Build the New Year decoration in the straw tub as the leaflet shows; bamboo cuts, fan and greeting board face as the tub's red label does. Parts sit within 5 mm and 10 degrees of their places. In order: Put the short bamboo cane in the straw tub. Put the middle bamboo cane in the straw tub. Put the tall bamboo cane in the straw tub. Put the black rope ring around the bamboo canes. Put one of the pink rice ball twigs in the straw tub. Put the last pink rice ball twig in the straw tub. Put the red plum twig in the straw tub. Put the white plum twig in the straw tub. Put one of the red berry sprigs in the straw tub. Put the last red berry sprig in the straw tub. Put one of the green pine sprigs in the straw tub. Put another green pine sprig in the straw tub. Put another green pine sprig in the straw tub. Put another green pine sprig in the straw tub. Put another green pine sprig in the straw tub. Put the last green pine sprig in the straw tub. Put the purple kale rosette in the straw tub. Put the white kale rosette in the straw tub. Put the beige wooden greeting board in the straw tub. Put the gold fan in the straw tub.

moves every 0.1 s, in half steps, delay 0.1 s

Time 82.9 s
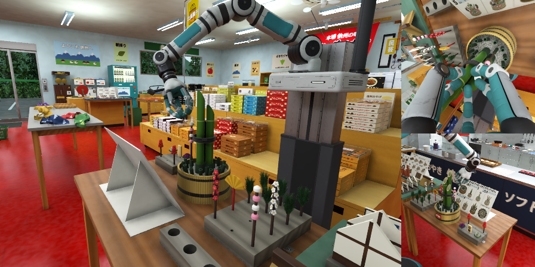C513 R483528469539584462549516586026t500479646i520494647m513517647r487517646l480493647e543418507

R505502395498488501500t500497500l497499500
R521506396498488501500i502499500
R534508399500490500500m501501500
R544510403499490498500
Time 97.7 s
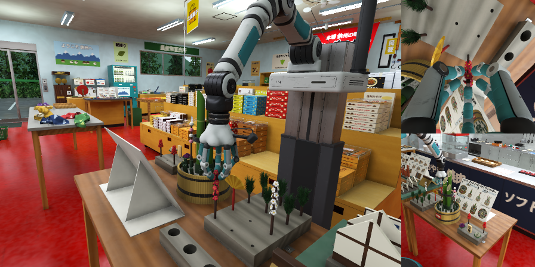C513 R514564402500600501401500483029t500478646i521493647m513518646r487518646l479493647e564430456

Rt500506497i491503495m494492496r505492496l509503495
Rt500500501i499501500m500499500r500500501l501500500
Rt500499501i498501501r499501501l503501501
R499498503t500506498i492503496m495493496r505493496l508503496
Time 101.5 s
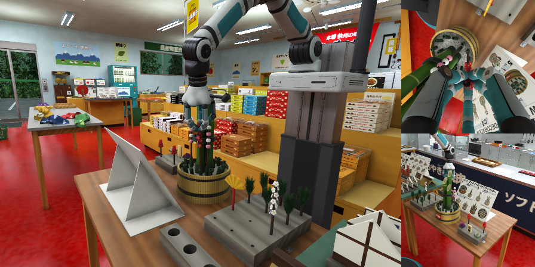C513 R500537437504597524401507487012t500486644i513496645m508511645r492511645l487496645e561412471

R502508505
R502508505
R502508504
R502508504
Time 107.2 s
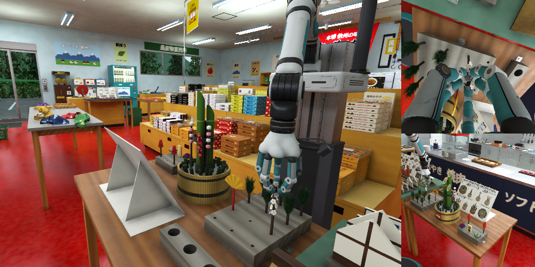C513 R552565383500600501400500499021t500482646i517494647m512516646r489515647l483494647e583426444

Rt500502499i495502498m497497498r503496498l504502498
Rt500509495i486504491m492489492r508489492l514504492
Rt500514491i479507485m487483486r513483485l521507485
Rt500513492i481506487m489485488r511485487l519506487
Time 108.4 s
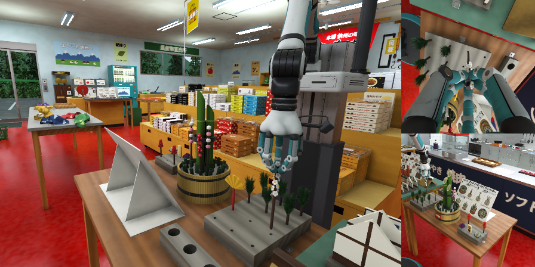C513 R551550384500600500400500499012t500486645i513496645m509512645r491512645l487496645e585416449

R431452546502508495500
R417462555502508495500
R414468556500506496500
R415474560500508496500
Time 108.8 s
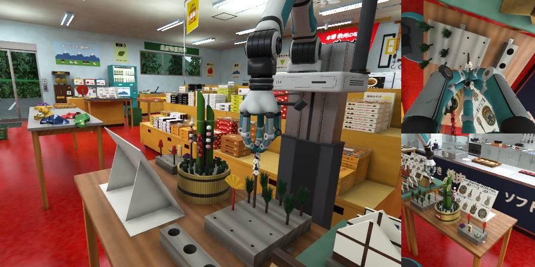C513 R537539392503600501400503503012t500487645i513496645m509512645r491512645l487496645e579410456

R416476562502508495500
R416478566503506497500
R417480568501508497500
R419480569500508496500
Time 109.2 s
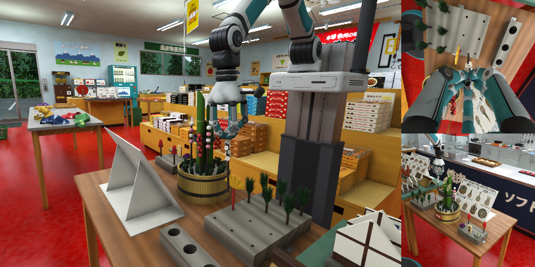C513 R518534405507600501401506509012t500487645i513496645m509512645r491512645l487496645e570410464

R419480569502508495500
R420480571502508495500
R424480574500506496500
R428480578500506496500
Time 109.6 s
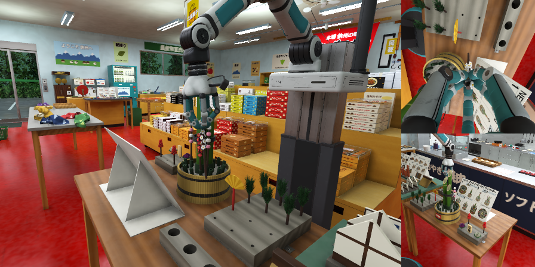C513 R500530420511599501402510515012t500487645i513496645m509512645r491512645l487496645e561412472

R432480583502508495500
R436480588501508493500
R442482592501506493500
R449484595501506493500
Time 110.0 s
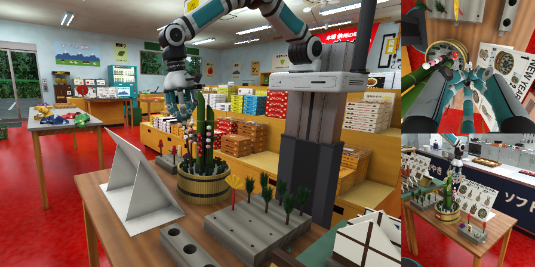C513 R485526438516599501403515520012t500487645i513496645m509512645r491512645l487496645e554414480

R453488596503508492500
R458494591503508492500
R463502584502506495500
R478518567501504497500t500514491
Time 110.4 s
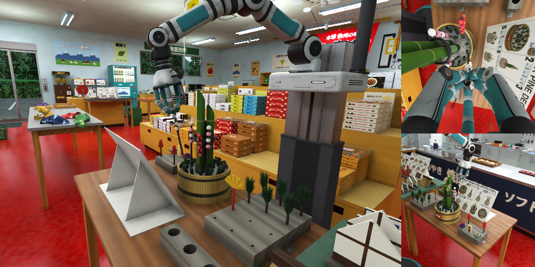C513 R474524458522598501406521526012t500487645i513496645m509512645r491512645l487496645e547418490

R492534545501502497500
R504540523
R510534507
R509518500l521506485
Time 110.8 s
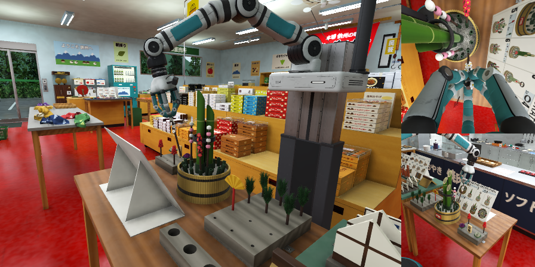C513 R471530469524597501407523528012t500487645i513496645m509512645r491512645l487496645e543423494

R504504500
hold
Ri479506486l521507485
Rm487482486
hold
R502498499
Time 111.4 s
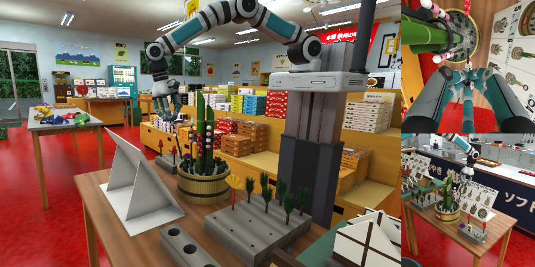C513 R472533469524597501407523528012t500487645i513496645m509512645r491512645l487496645e543423494

R504498498
hold
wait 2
R503500501
R504504500
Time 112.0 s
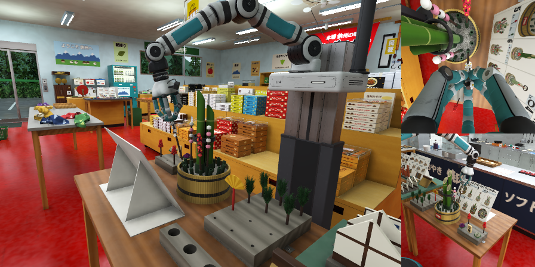C513 R472533468524597501407522528012t500487645i513496645m509512645r491512645l487496645e543423494

R504508500
R505510502
R505510502
R505508502
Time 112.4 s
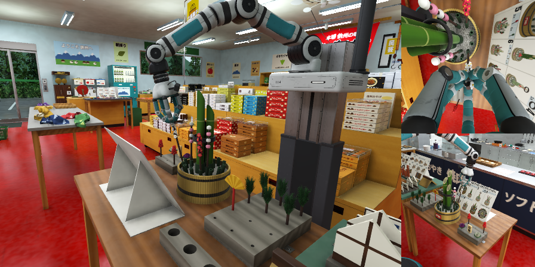C513 R472535468524597501407522528012t500487645i513496645m509512645r491512645l487496645e543424494

R505508502
R505508502
R504508500
R503508501
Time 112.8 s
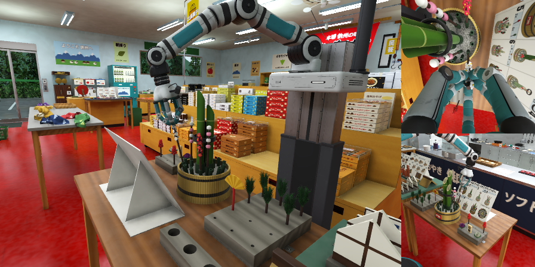C513 R473537468524597501407523528012t500487645i513496645m509512645r491512645l487496645e543424493

R503510501
R503508503
R503508503
R503508503
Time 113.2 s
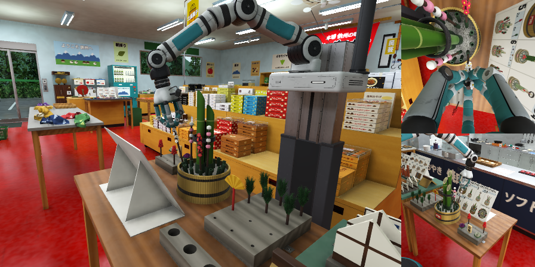C513 R473540468524597501407523528012t500487645i513496645m509512645r491512645l487496645e542426493

R503508501
R504508500
R505508502
R505510502
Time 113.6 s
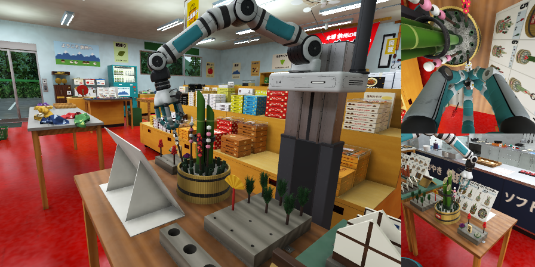C513 R474542469524597501407523528012t500487645i513496645m509512645r491512645l487496645e542427493

R503510503
R504508500
R504506500t500508496i489504494m493491494r506491494l511503493
Rt500499500i499500500m500499500r500499500l501500500
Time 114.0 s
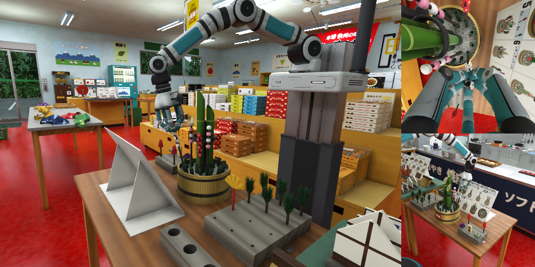C513 R474544469524597501407523528012t500487645i513496645m509512645r491512645l487496645e541428493

R503500501i501500500m500501500r500501500l499500500
Rr500501500
Rt500500499i500500499m500500499r500501499l500500499
R501498502t500499499i501500499m501500499l499500499
Rt500495500i505498500m503504500r497504500l495498500
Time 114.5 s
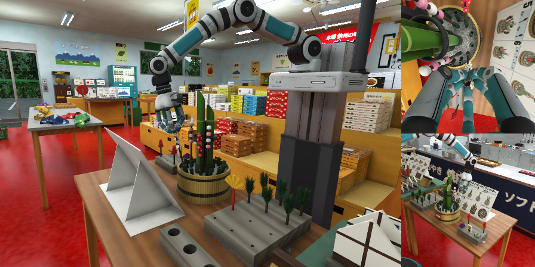C513 R475545469524597501407522528017t500485645i515495646m510514646r490514646l485495646e541428493

Rt500493501i507497500m504506500r496505500l493497500
Ri506498501m504506501r496505501l494498501
Rm502503501
R501492502r499501501
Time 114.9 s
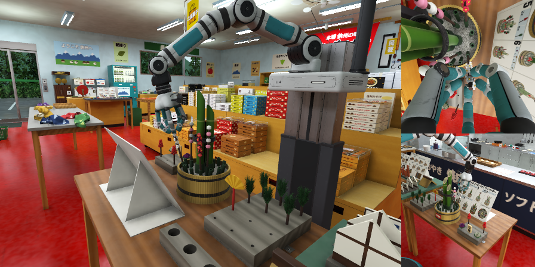C513 R474545469524597501407522528028t500478646i521493646m513518645r487518646l480493646e541428493

R496476502t500499501
R492460501
R491452504
R490454518
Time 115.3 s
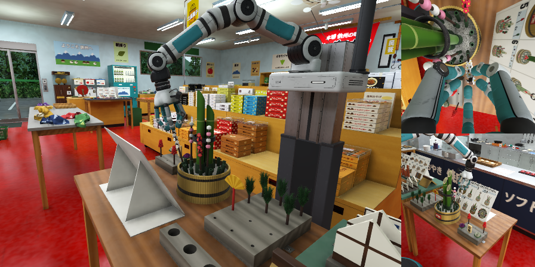C513 R473540469524597501407522528031t500477647i522493646m514519646r486519646l478493646e542426493

R489464544
R492480569
R494500590
R497514596
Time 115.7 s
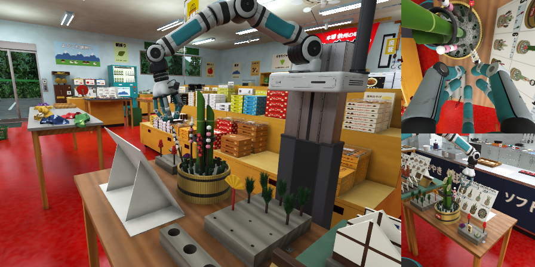C513 R471533477524597501407522528031t500477647i522493646m514519646r486519646l478493646e542422498

R502520587
R502514572
R502508554
R504502538
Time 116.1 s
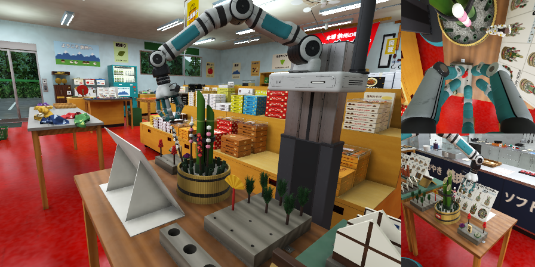C513 R470537496524597501407523528031t500477647i522493646m514519646r486519646l478493646e541421507

R504498518
hold
R502498499
hold
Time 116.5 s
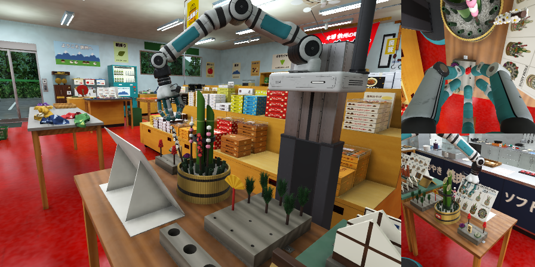C513 R470537501524597501407523528031t500477647i522493646m514519646r486519646l478493646e541421509

R503500501
R503508501e497514499
R503520501e497528499
R502534499e499540498
R502544499e497548499
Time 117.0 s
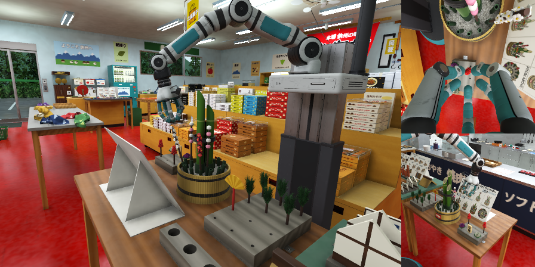C513 R470540501524597501407523528031t500477647i522493646m514519646r486519646l478493646e541424509

R503554501e496554500
R503550501e496552500
R503544501e497548499
R502538499e500544500
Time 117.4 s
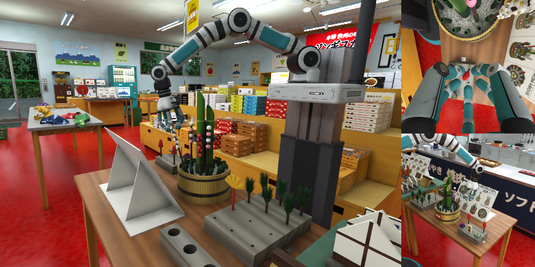C513 R470551501524597501407523528031t500477647i522493646m514519646r486519646l478493646e540435509

R502542499e497546499
R503540501e497544499
R503536501e500542500
R503536501e500544500
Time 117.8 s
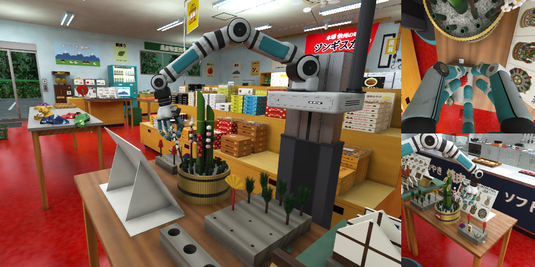C513 R470561501524597501407523528031t500477647i522493646m514519646r486519646l478493646e540444509

R503536501e500544500
R502526499e502536499
R502512499
hold
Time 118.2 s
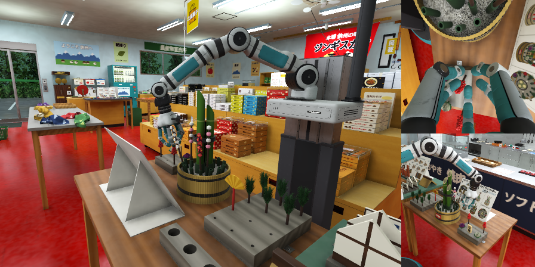C513 R470568501524597501407523528031t500477647i522493646m514519646r486519646l478493646e541453509

hold
R503500501
hold
hold
R500496511500504504500
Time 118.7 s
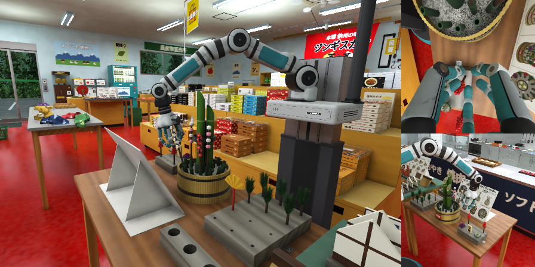C513 R470569501524597501407523528031t500477647i522493646m514519646r486519646l478493646e541453509

R499492522500508509500t500499500i501500500r500501500l499499500
R499486538500512515500t500496500i504499500m502503500r498503500l495498500
R498480549501516522500t500495500i505498500m503504500r497504500l494498500
R500482553502516523500r497504500
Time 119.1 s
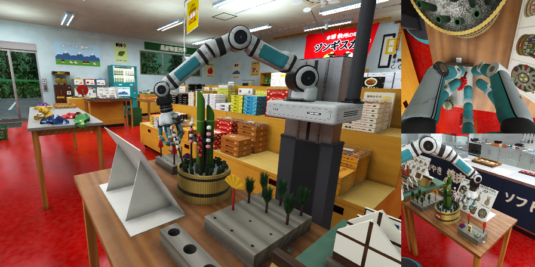C513 R469568506517598500407516533032t500475647i523493646m514520646r486520646l477492646e543449512

R501492550503514521500
R503504540500512515500
R503510527500508511500i501500500
R504510514
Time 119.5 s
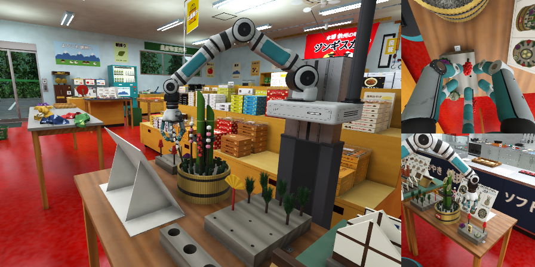C513 R469566516502600500410502543041t500472647i527491646m517523646r483523646l472491646e548441517

hold
hold
R502514499
R500532500
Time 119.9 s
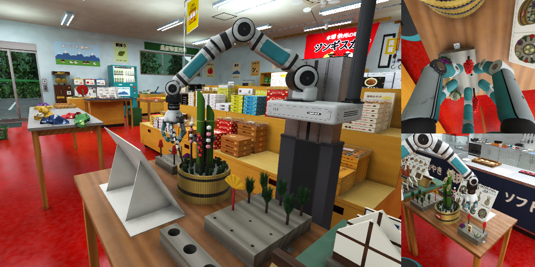C513 R469568518500600500410500544041t500472647i528491646m517523646r483524646l472491646e548441518

R500542500
R502542499t500502500i499501500m500499500r501499500l501500500
R504534498t500506500i495502500m497496500r503496500l504501500
R502522499t500509500i492503500m495494500r505493500l507503500
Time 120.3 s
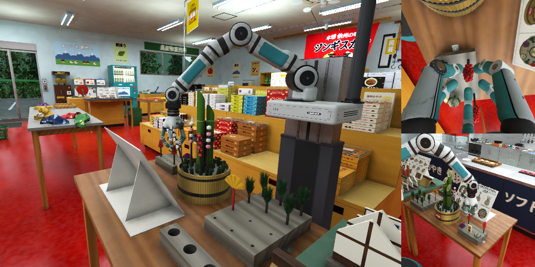C513 R468576518501600500410501544041t500472647i528491646m517523646r483523646l472491646e544446517

R503510501t500511500i490503500m494492500r506491500l510503500
Rt500506500m494492500r504494500l510504500
Rt500505500m497496500r503495500l505501500
Rt500501500i496501500m497496500r503496500l505502500
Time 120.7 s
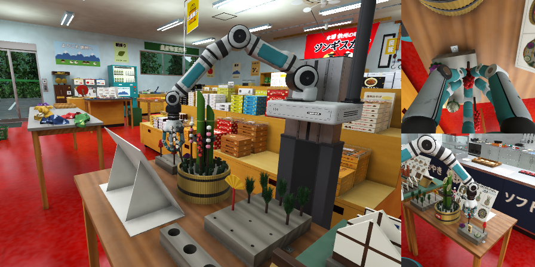C513 R469580518501600500410500544022t500482647i519494647m512516647r488516647l481494647e543448517

Rt500508496i491503495m495493495r506492495l507502495
Rt500513492i484505490m490486490r511486489l515505490
Rt500514492l515505490
Rt500511494i488504492m492489492r508488491l512504493
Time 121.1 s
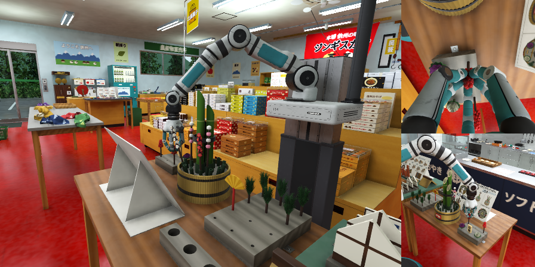C513 R469580518500600500410500544018t500484647i516495646m510514646r490514647l484495646e543448517

Ri487504492r508488491
R502494499t500511494m491488491r509487491l513503493
R502478499t500512493i485505491l514503492
R502460499t500513493m490487490r510486490
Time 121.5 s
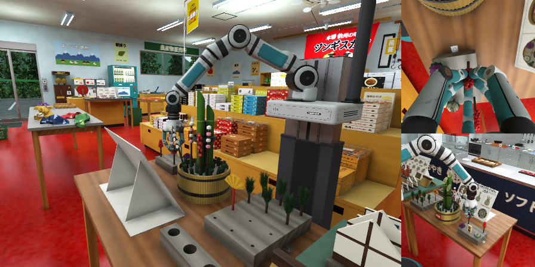C513 R469579518501600500410500544017t500484646i516495645m510514646r490514646l485495645e543447517

R503448501
R503444501r510485490l515504491
R505440496498502501500
R509438487497504497500
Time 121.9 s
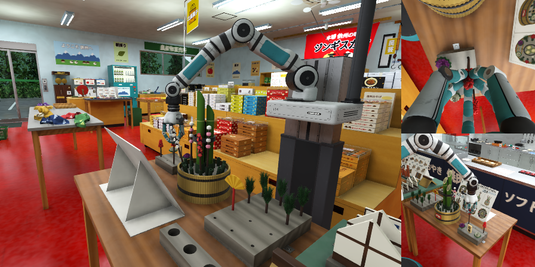C513 R468568518500600500411500545017t500484646i515495645m510514646r490514646l485495645e547442517

R520434471495508494500
R531432457491510489500
R538430448488512488500
R540434447488512488500
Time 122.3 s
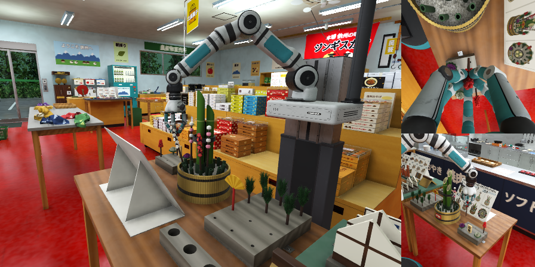C513 R474554510505600494414507550017t500484646i515495645m510514645r490514646l485495645e553434516

R543444445487512486500
R541458444487512486500
R535482451489510490500
R529504463492506493500
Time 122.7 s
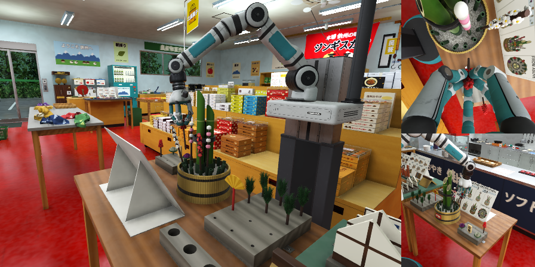C513 R482543498513598485420520557017t500484646i515495645m510514645r490514646l485495645e559427513

R519520478496502495500
R511524491t500513492l514503492
R505516498
hold
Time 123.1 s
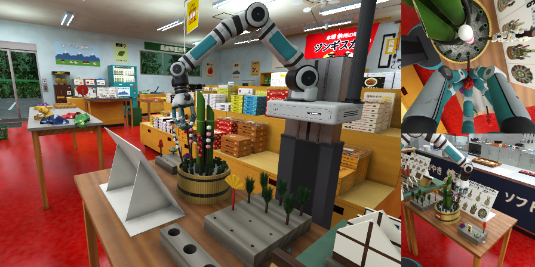C513 R486547493516597482421523557017t500484646i515495645m510514645r490514646l485495645e559427512

Rt500514492i484505490m489486490r510485489l515503491
Ri483505490r511484489l516503491
Rt500515491m488485489r511484488l516504490
R504502500
R505504498
R505506498
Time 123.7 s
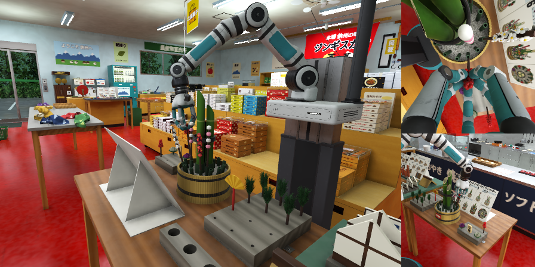C513 R486548493516597482421523557017t500485646i515495645m510514645r490514646l485495645e559427512

R505508498
R505510498
R504510498
R504510498
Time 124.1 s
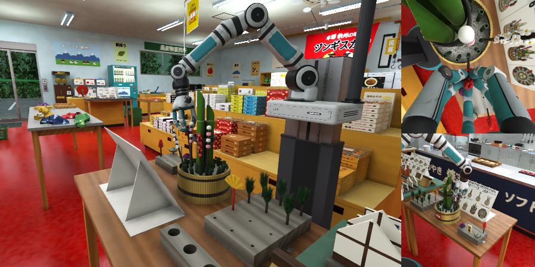C513 R487550493516597482421523557017t500485646i515495645m510514645r490514646l485495645e558428511

R504508500
R503508501
R502508499
R502510499
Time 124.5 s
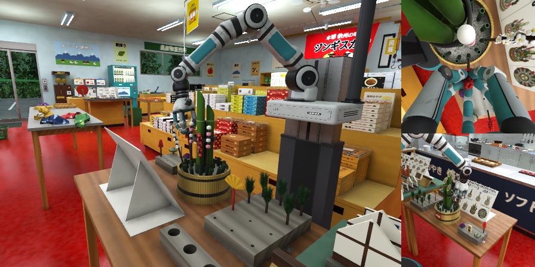C513 R487552492516597482421523557017t500485646i515495645m510514645r490514646l485495645e558429511

R504508500
R504508500
R502508499
R502510499
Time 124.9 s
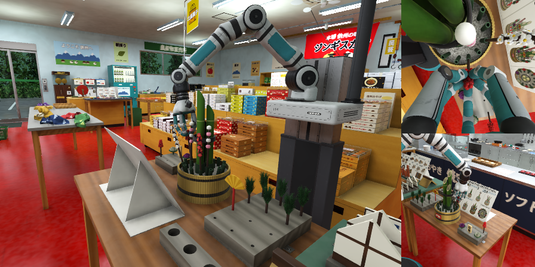C513 R487554492516597482421523557017t500485646i515495645m510514645r490514646l485495645e557430511

R502510499
R504510498
R504508498
R504508500i483505489r511483488l516503491
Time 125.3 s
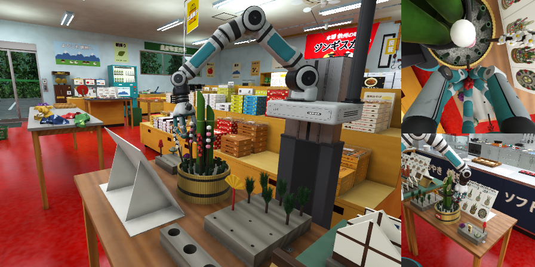C513 R487557492516597482421523557017t500485646i515495645m510514645r490514646l485495645e556431511

R504508500t500512494i487504493m491488492r508487492l512502494
R502504499t500504498i495501498m497496498r503495498l504501498
R502502499t500499500i501500500m501500500r500501500l500500499
Rm500501500l499500500
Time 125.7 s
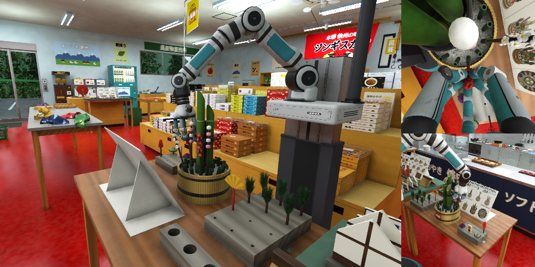C513 R488559491516597482421523557018t500484646i516495646m510514646r490514646l484495645e555432511

Rt500499499m500501499r500501499
Ri501500499m500501499r500500499l499500499
Rt500497500i503499500m502502500r498502500l497499500
Rt500492500i507497500m505506500r496506500l493497500
Rt500492501i508497501m505506501r495507500l492497501
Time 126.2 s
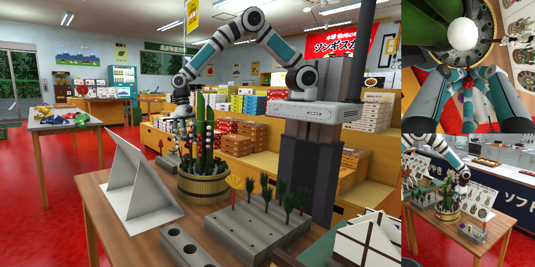C513 R488559491516597482421523557022t500482646i518494645m511516646r489516646l482494645e555432510

Ri506498501m503504501r497505501l494498501
Rt500497500
hold
Rt500499500
R501490502
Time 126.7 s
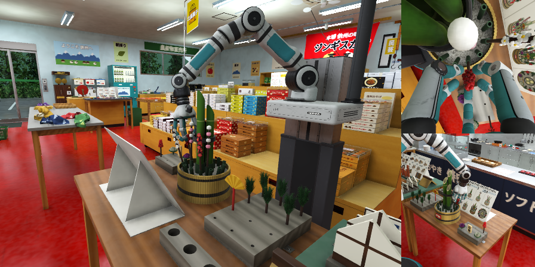C513 R488559491516597482421523557037t500473646i525492646m516521647r484522647l475492646e555432510

R498472505
R493458510
R492450512
R487456521
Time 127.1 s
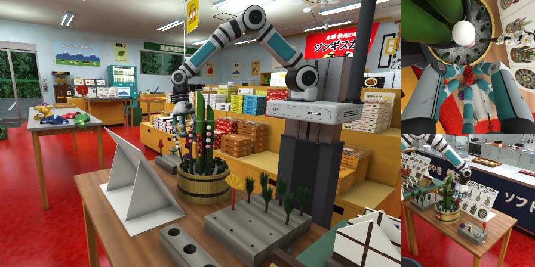C513 R487554492516597482421523557038t500473647i525492646m516521647r484522647l475492646e557430511

R476466535503500501500
R464482551503500503500
R453500565504500505500
R446512575507500506500t500498500i502499500m501502500r499501500l498499501
